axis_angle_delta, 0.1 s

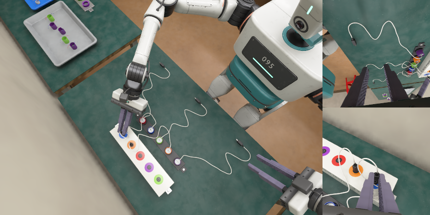R 705 -130 868, 61 36 -71, 51 -86 0, 11. L 364 254 937, 8 -70 -71, 99 11 0, 36. Base. Camera 639 80 1562, -17 -28 -95, -83 55 -1

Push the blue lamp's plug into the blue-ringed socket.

right position: 0.0 0.0 -0.5; gripper: 0.0
left position: 0.0 0.0 0.0
base: 0.0 0.0 0.0
